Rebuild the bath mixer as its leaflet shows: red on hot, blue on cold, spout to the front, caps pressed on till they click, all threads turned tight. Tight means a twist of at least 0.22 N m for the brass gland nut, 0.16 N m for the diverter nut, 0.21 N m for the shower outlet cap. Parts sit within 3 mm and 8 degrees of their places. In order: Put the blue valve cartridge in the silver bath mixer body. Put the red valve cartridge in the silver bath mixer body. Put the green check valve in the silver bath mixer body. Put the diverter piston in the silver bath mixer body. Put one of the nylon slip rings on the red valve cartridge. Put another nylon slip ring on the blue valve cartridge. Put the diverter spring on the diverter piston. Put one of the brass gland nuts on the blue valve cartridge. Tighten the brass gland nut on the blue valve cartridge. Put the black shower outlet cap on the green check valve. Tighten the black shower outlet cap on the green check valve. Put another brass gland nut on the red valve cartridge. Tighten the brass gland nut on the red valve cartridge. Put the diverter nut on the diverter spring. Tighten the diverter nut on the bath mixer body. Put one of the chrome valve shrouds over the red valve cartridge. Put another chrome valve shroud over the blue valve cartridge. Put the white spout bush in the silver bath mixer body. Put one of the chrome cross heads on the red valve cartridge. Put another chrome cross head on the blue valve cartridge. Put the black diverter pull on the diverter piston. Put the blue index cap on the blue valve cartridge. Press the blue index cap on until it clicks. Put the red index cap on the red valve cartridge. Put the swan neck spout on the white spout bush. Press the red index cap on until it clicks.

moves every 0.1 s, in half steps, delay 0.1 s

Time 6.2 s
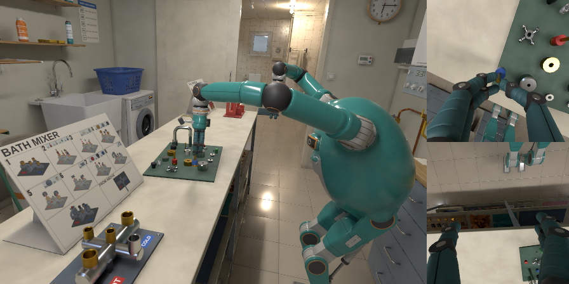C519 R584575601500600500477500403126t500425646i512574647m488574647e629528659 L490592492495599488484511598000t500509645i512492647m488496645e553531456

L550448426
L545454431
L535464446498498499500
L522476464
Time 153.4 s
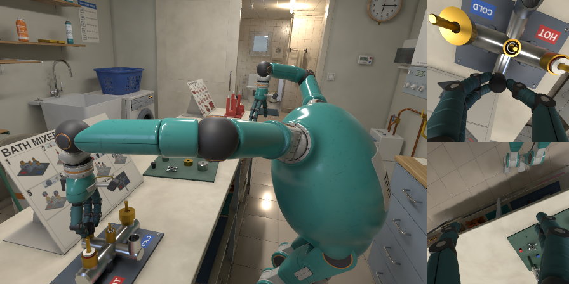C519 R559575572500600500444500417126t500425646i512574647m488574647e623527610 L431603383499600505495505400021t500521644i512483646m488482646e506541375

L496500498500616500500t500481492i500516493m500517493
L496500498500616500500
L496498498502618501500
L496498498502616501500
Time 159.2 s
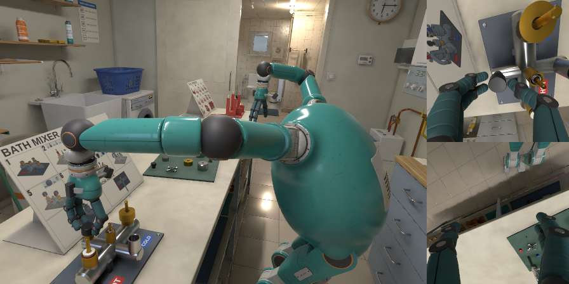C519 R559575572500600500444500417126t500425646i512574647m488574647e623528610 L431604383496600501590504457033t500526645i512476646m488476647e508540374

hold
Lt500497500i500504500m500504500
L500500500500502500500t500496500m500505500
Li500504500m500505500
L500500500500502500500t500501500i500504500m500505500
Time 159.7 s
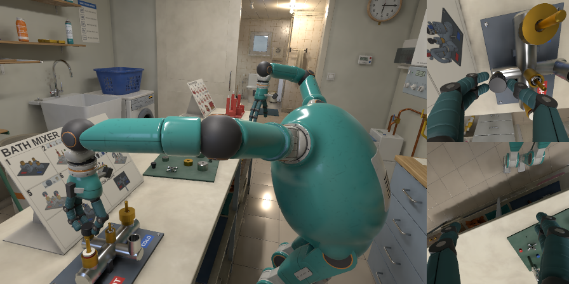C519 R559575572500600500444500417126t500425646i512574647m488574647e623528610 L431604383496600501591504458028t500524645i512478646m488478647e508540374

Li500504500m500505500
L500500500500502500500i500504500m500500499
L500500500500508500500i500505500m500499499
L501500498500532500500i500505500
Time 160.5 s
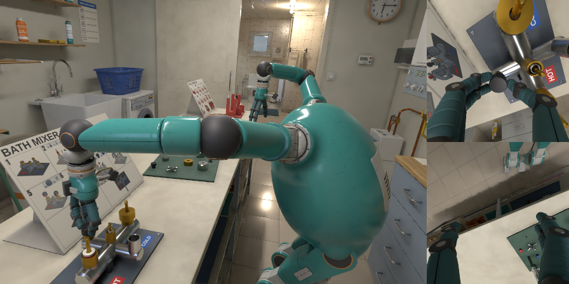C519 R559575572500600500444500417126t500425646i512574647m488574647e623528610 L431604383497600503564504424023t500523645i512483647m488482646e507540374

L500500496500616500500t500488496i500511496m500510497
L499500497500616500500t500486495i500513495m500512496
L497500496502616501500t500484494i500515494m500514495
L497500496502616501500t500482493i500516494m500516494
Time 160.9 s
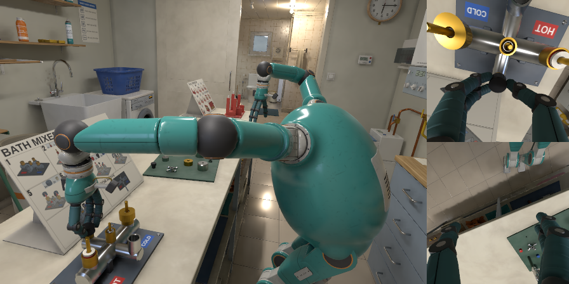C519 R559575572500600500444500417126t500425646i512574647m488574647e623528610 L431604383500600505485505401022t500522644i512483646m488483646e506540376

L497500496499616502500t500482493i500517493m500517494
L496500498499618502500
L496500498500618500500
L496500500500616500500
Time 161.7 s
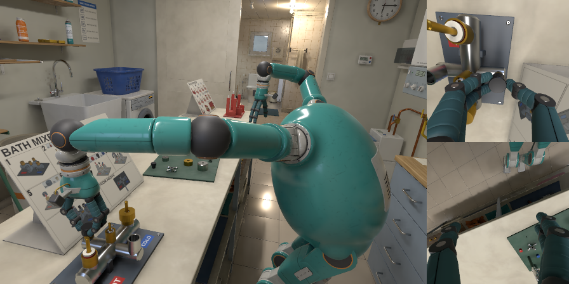C519 R560575572500600500444500417126t500425646i512574647m488574647e623528610 L431604383505600500405505530021t500521644i512483646m488483646e502542378

L496500503502618501500
L496498503502616501500
L496500503501616503500
L498500504501616503500
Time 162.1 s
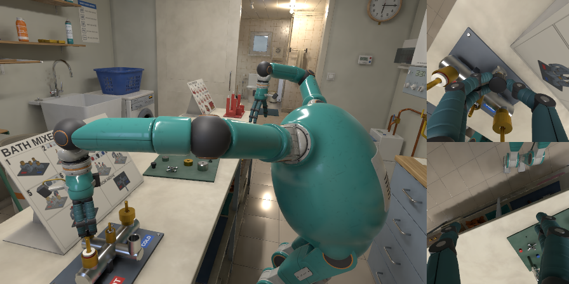C519 R559575572500600500444500417126t500425646i512574647m488574647e623528610 L431604383504600497461504592021t500521644i512484646m488483646e503541378

L498498504502618501500
L498500504502618501500
L501500503502618501500
L501500503502616501500e512502488
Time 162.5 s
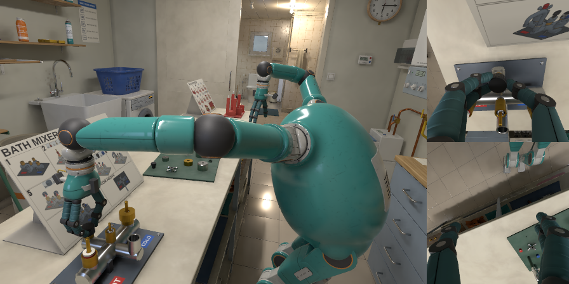C519 R559575572500600500444500417126t500425646i512574647m488574647e623528610 L431604383500600496545503589021t500521644i512484646m488483646e505540376

L501500503500616500500
L501500503500622500500t500484494i500514495m500515494
L502500501502602501500t500483493m500516493
L502500501502558501500t500481492i500515494m500517493
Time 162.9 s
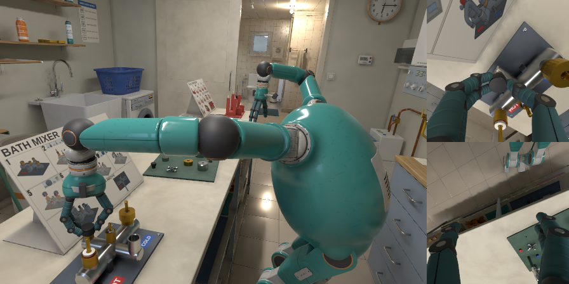C519 R559575572500600500444500417126t500425646i512574647m488574647e623528610 L431604383496600498597504526021t500521644i512484646m488483646e507540374

L500500500500522500500t500484494i500514495m500515494
Lt500487495i500511496m500513495
Lt500488496i500510497m500512496
Lt500491497i500508498m500509497
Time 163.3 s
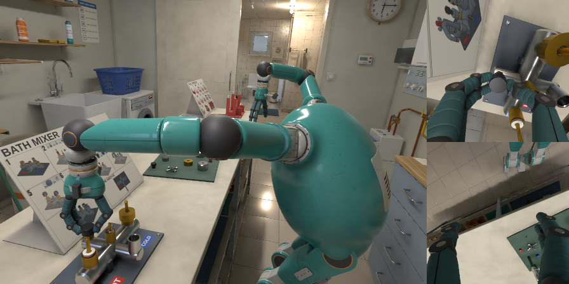C519 R559575572500600500444500417126t500425646i512574647m488574647e623528610 L431604383496600499600504499021t500522645i512484646m488483646e508540374

Lt500497499i500503499m500503499
L501500503501492498500t500501500i500499500m500499500
L501500503501466498500t500502500i500498500m500498500
L499500502500436500500t500503500i500497500m500497500
L498500499500408500500i500497500
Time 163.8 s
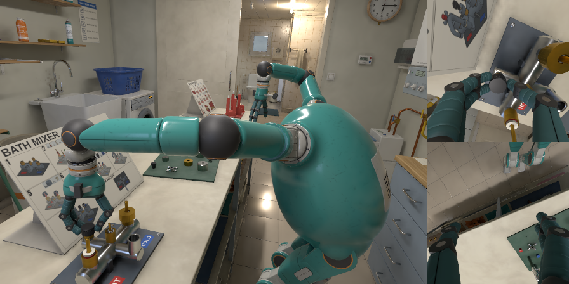C519 R559575572500600500444500417126t500425646i512574647m488574647e623528610 L431604384496600499599504517026t500524645i512482647m488480646e507540374

L498500499500392500500
L498500499498386499500t500499500
L497500501498384499500i500496500m500497500
L497500501500382500500t500499500
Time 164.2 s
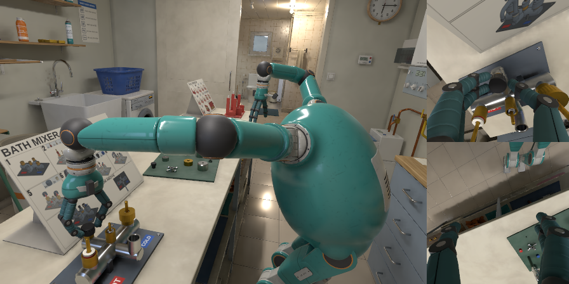C519 R559575572500600500444500417126t500425646i512574647m488574647e623528610 L430604384499600496557504582029t500525645i512479647m488479646e506540376

L498498499500382500500m500497500
L499500497498384499500t500501501
L498500499498384499500i500499500
L499500497498384499500
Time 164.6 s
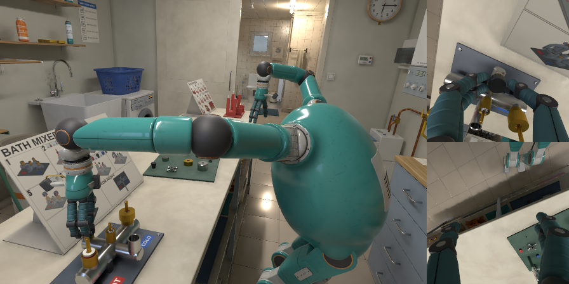C519 R559575572500600500444500417126t500425646i512574647m488574647e623528610 L430604383503600497475504597032t500525645i512476647m488476646e503541377

L499500497499384502500
L501500498499384502500
L501500498500384500500
L501500498500382500500
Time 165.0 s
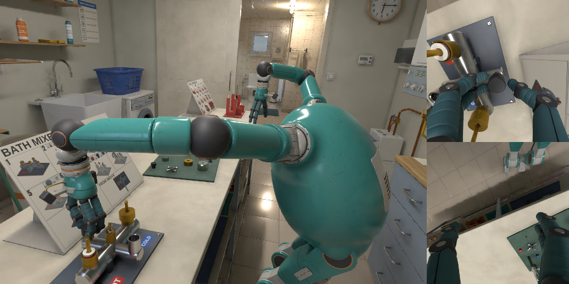C519 R559575572500600500444500417126t500425646i512574647m488574647e623528610 L430604383504600500410504544033t500526646i512475647m488475646e502542378

L501500498498382499500
L503500499498384499500
L503500499500384500500
L503500499500384500500
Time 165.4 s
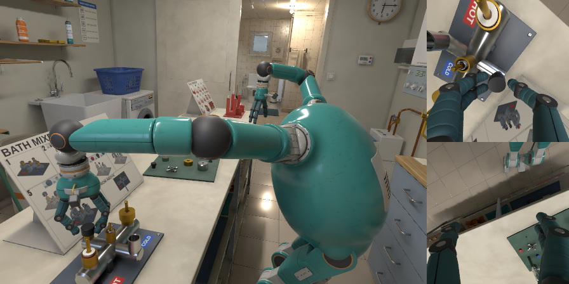C519 R559575572500600500444500417126t500425646i512574647m488574647e623528610 L430604383504600503409505459033t500526646i512475647m488475646e503541377

L503500499500384500500
L502500501500384500500
L502500501500384500500
L502500501500384500500e512500490
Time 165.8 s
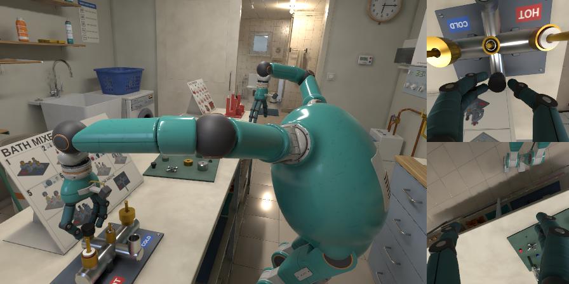C519 R559575572500600500444500417126t500425646i512574647m488574647e623528610 L431604383500600505471505404033t500526646i512475647m488475646e505540376

L502500501500382500500
L500500504500378500500
L502500501500380500500
L499500502500390500500
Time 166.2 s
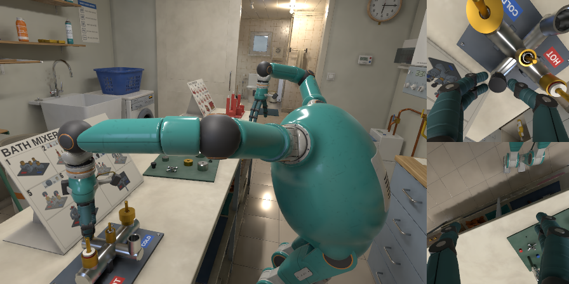C519 R559575572500600500444500417126t500425646i512574647m488574647e623528610 L431604383497600503554505416033t500526646i512475647m488475646e507540374

L500500500500404500500
L501500503501442498500
hold
L499500502500496500500
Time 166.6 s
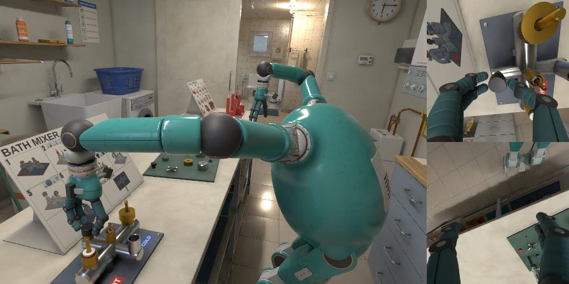C519 R559575572500600500444500417126t500425646i512574647m488574647e623528610 L431604383496600501591504458033t500526646i512475647m488475646e508539374

hold
L500500500
Lt500495500i500504500m500504500
L500500500500502500500t500494500i500505500m500505500
Lt500494500i500505500
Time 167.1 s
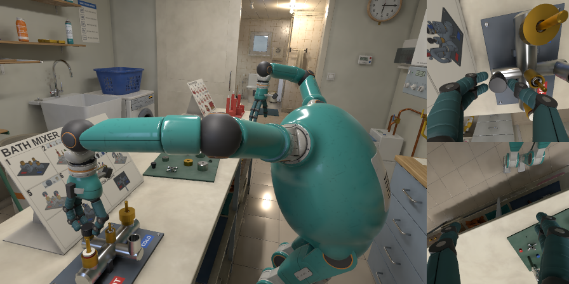C519 R559575572500600500444500417126t500425646i512574647m488574647e623528610 L431604383496600501591504459031t500525646i512476647m488476646e508539374

L500500500500502500500t500500499i500505500m500505500
Li500505500m500505500
L498500499500502500500i500505500m500499500
L500500500500508500500t500499500i500501500m500501500
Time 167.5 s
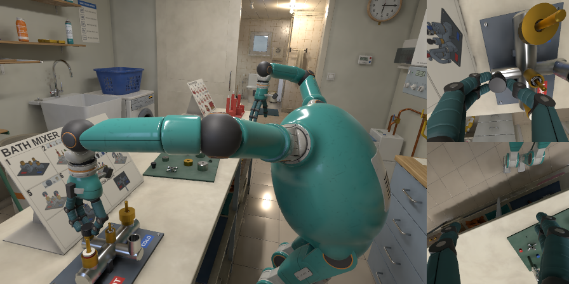C519 R559575572500600500444500417126t500425646i512574647m488574647e623528610 L431604383496600501590504458025t500523646i512482647m488481647e508539374

L501500498500532500500t500490497i500505498m500506498
L501500498500562500500t500483495i500511496m500512496
L501500498500590500500t500486495i500510496m500511496
L499500497500608500500t500485494i500512495m500512496
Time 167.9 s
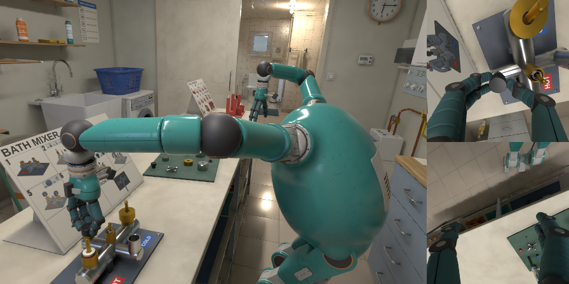C519 R559575572500600500444500417126t500425646i512574647m488574647e623528610 L431604383496600502578504437022t500521645i512483647m488482647e508539374

L499500497500614500500
L499500497502616501500t500483493i500514494m500514495
L497500496502616501500t500481492i500515494m500515494
L496500498500616500500t500479491i500517493m500517493
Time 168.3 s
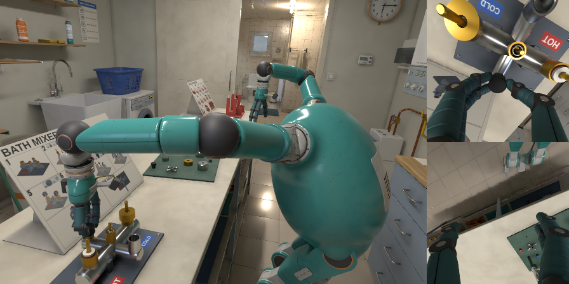C519 R559575572500600500444500417126t500425646i512574647m488574647e623528610 L431604383499600505507505400021t500521645i512483646m488482646e507540375

L496498498500616500500
L496498498500618500500
L496500500499618502500
L497498501499616502500
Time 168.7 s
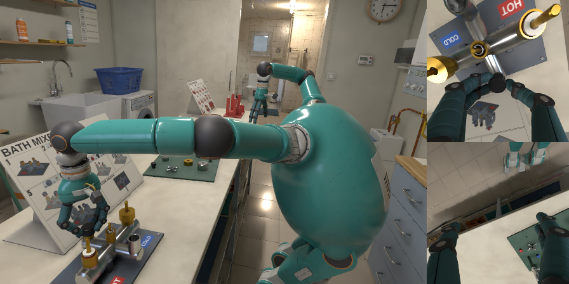C519 R559575572500600500444500417126t500425646i512574647m488574647e623528610 L431604383503600505429506430020t500520645i512483646m488482646e504541377

L497498501500616500500
L497500501502616501500
L497498501502616501500t500482493i500516494m500516494
L497498501500618500500t500480492i500517493m500517493
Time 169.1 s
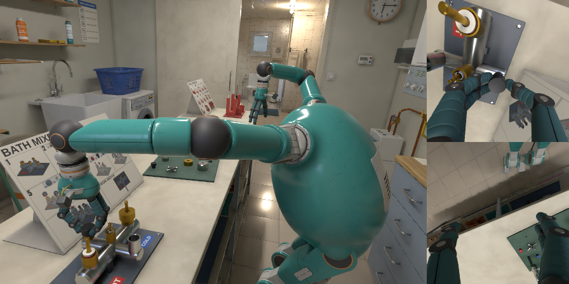C519 R559575572500600500444500417126t500425646i512574647m488574647e623528610 L430605383505600502400505509020t500520645i512483646m488482646e503542378

L497500501500618500500
L498498504502616501500
L499498502502616501500
L499500502502616501500
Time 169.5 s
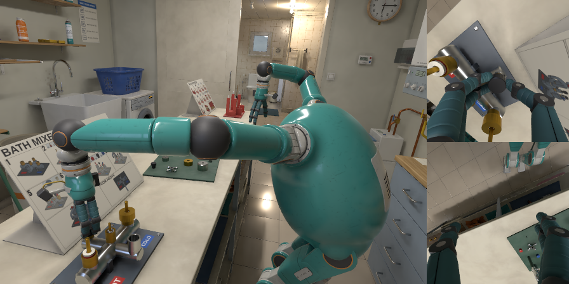C519 R559575572500600500444500417126t500425646i512574647m488574647e623528610 L430605383504600498442504581020t500520645i512483646m488482646e503542378

L499498502499616502500
L499498502499616502500
L499500502502618501500
L502500501502616501500
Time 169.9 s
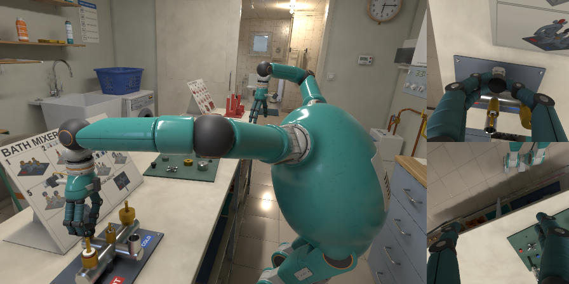C519 R559575572500600500444500417126t500425646i512574647m488574647e623528610 L430605383500600496524504597021t500520645i512483646m488482646e505540376

L502498501500616500500
L500498500500616500500e506502492
L500500500500610500500
L500500500502606501500
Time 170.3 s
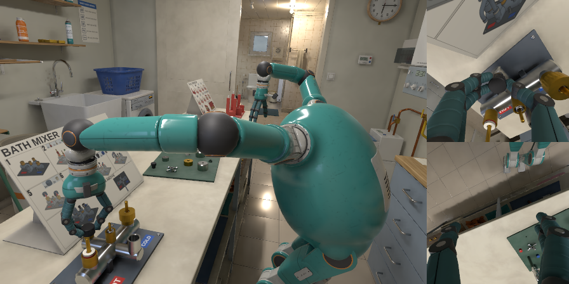C519 R559575572500600500444500417126t500425646i512574647m488574647e623528610 L431605383497600497587504548021t500520645i512483646m488482646e507539375

L500498500500564500500
L500498500500522500500
Lt500482493i500515495m500515495
Lt500481492i500516494m500516494
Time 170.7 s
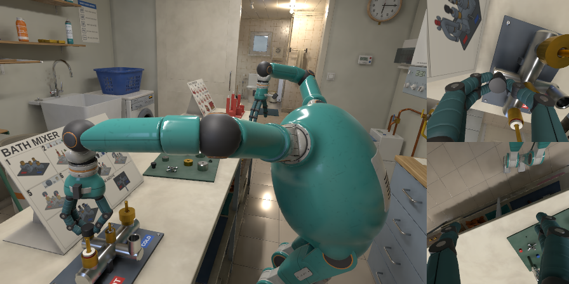C519 R559575572500600500444500417126t500425646i512574647m488574647e623528610 L431605383496600499600504500021t500521645i512484646m488482646e508539374

Lt500484494i500513495m500513496
Lt500495498i500504498m500504498
L500500500500494500500t500501500i500499500m500499500
L499500502500466500500t500502500i500498500m500498500
L499500502500436500500t500503500i500497500m500497500
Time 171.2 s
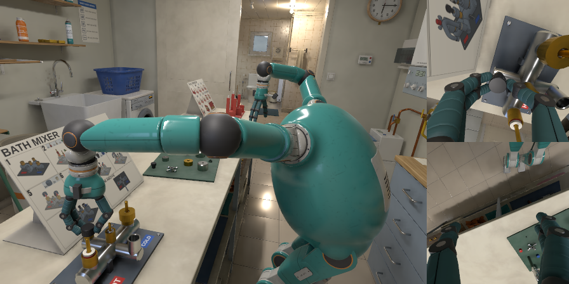C519 R559575572500600500444500417126t500425646i512574647m488574647e623528610 L431605383496600499600504505024t500522645i512482646m488481646e508539374

L497500501500410500500t500503500i500496500m500497500
L498500499498394499500
L498500499498386499500t500500499i500496500m500498500
L498500499500384500500t500499500i500497500m500498500
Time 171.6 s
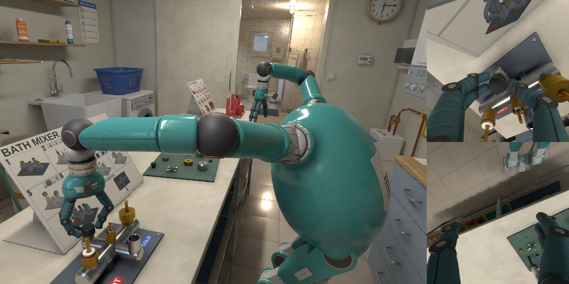C519 R559575572500600500444500417126t500425646i512574647m488574647e623528610 L430604384498600497574504567030t500526645i512479646m488478646e506540375

L498500499500386500500t500500501m500498500
L498500499500386500500t500501501i500498500
L498500499500386500500i500499500
L498500499498386499500
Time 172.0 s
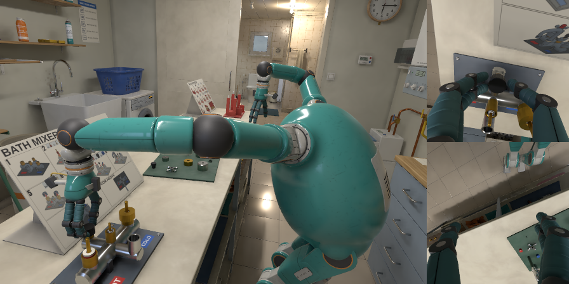C519 R559575572500600500444500417126t500425646i512574647m488574647e623528610 L430605383502600497498503600033t500526646i512476647m488476647e504541377

L499500497498386499500
L499500497500386500500
L501500498500384500500
L501500498498384499500
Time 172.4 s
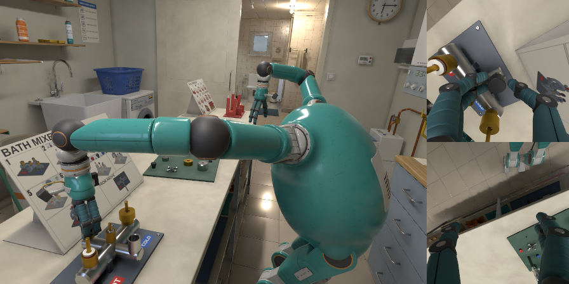C519 R559575572500600500444500417126t500425646i512574647m488574647e623528610 L430604383504600499423504564033t500526646i512476647m488476647e502542378

L501500498498386499500
L501500498500386500500
L503500499500386500500
L503500499498386499500
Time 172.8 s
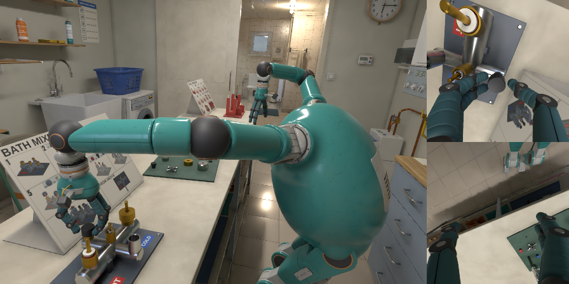C519 R559575572500600500444500417126t500425646i512574647m488574647e623528610 L430605383505600503401505485033t500526646i512476647m488476647e502542378

L503500499498386499500
L503500499500386500500
L502500501500386500500
L502500501500386500500
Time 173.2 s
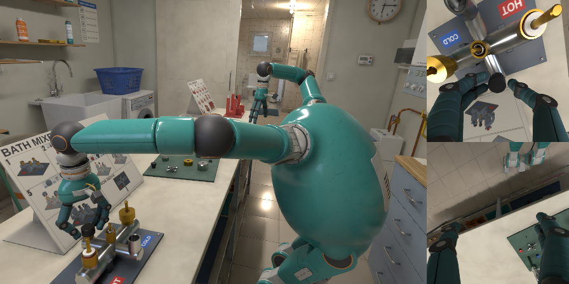C519 R559575572500600500444500417126t500425646i512574647m488574647e623528610 L431605383502600505446505416033t500526646i512476647m488476647e504541377

L502500501498386499500e512498490
L502498501498386499500
L500500504500374500500
L501502503500380500500
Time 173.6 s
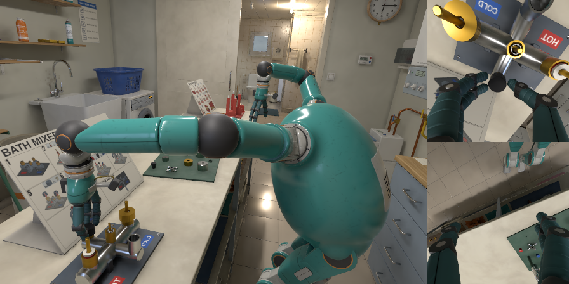C519 R559575572500600500444500417126t500425646i512574647m488574647e623528610 L431604383498600504527505404033t500526646i512476647m488476647e506540375

L500500500500392500500
L500500500500404500500
L499500502500442500500
L499500502500480500500
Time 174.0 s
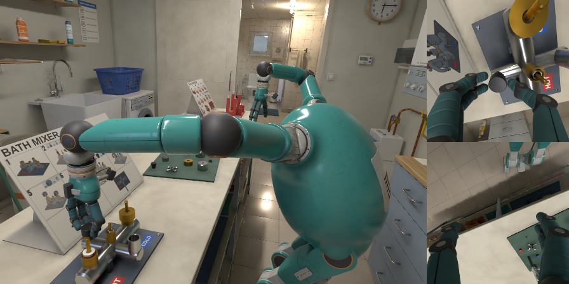C519 R559575572500600500444500417126t500425646i512574647m488574647e623528610 L431605383496600502585505447033t500526646i512476647m488476647e508539374

hold
L500500500500500500500
hold
Lt500495500i500504500m500504500
Lt500494500i500505500m500505500
L500500500500502500500t500494500i500505500m500505500
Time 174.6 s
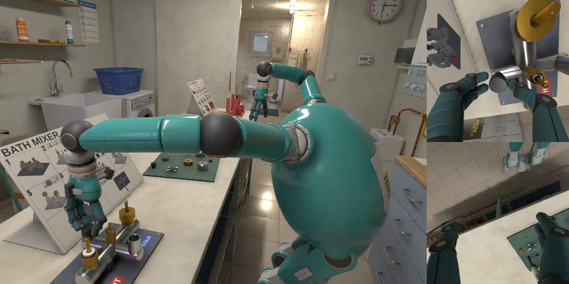C519 R559575572500600500444500417126t500425646i512574647m488574647e623528610 L431605383496600502587504450029t500524646i512477647m488477647e508539374

Lt500500499i500505500m500505500
L500500500500502500500i500505500m500505500
L500500500500502500500i500505500m500500499
L500500500500506500500t500493499i500502499m500503499
